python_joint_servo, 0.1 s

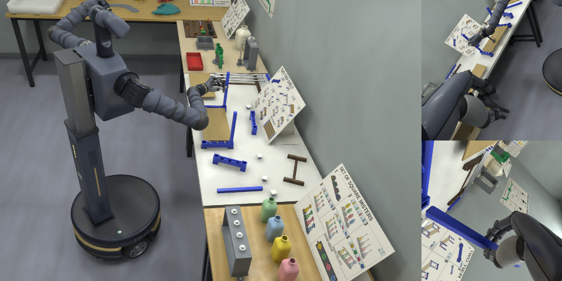R joints 55 26 -78 88 -34 -58 7, 708 -111 177, 83 -56 0, 56 83 1, 10, tips 14 34 124, 24 59 125, 6 60 125, -10 43 56, -22 41 51. L joints 113 102 -84 102 -56 98 126, 330 470 338, 1 0 -100, -42 91 0, 15, tips 15 -32 125, 24 -62 125, 6 -62 125, -10 -40 66, -21 -40 59. Torso joints 652. Base. Camera -547 -1384 1222, 53 57 -63, 77 -63 8
right.servo_j([0.963, 0.448, -1.367, 1.542, -0.599, -1.009, 0.115])
right.gripper.move(0.010)
right.move_thumb(0.014, 0.034, 0.124)
right.move_index(0.024, 0.059, 0.125)
right.move_middle(0.006, 0.060, 0.125)
right.move_ring(-0.010, 0.043, 0.056)
right.move_little(-0.022, 0.041, 0.051)
left.servo_j([1.970, 1.776, -1.473, 1.780, -0.969, 1.718, 2.200])
left.gripper.move(0.015)
left.move_thumb(0.015, -0.032, 0.125)
left.move_index(0.024, -0.062, 0.125)
left.move_middle(0.006, -0.062, 0.125)
left.move_ring(-0.010, -0.040, 0.066)
left.move_little(-0.021, -0.040, 0.059)
torso.move(0.652)
base.move(0.000, 0.000, 0.000)

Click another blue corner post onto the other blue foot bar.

right.servo_j([0.951, 0.446, -1.367, 1.531, -0.640, -0.998, 0.151])
right.gripper.move(0.000)
right.move_thumb(0.017, 0.060, 0.114)
right.move_index(0.021, 0.045, 0.119)
right.move_middle(0.006, 0.047, 0.120)
right.move_little(-0.022, 0.041, 0.050)
left.move_middle(0.006, -0.061, 0.125)
left.move_little(-0.022, -0.040, 0.059)
